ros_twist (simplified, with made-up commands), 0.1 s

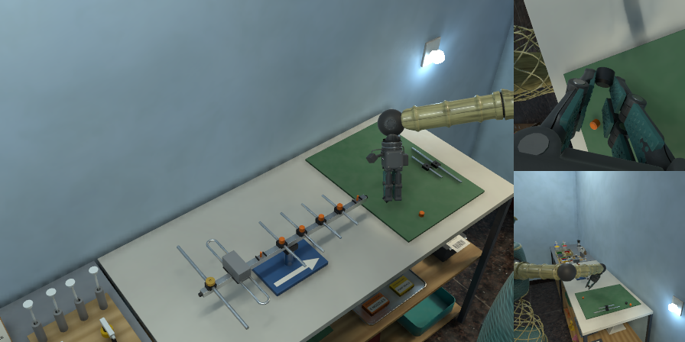R 660 -358 884, -38 36 -85, 55 -65 -52, 21. Base. Camera 51 966 2231, 50 -55 -67, -74 -67 0

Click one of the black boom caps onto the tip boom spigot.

twist: {linear: {x: 0.032, y: 0.019, z: 0.011}, angular: {x: 0.49, y: -0.73, z: 0.37}}
gripper: {position: 0.000}
cmd_vel: {linear: {x: 0.000, y: 0.000}, angular: {z: 0.00}}
